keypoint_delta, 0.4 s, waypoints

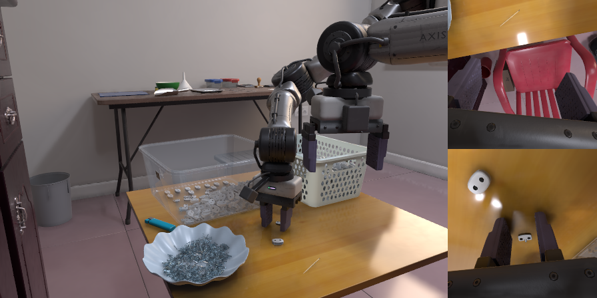R 109 333 669, 0 100 0, -85 0 52, 32. L 187 151 510, 0 100 0, 100 0 3, 94. Camera 350, 0 24 97, 100 2 0

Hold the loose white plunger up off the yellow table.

R500504500485500509515500492 L500500500
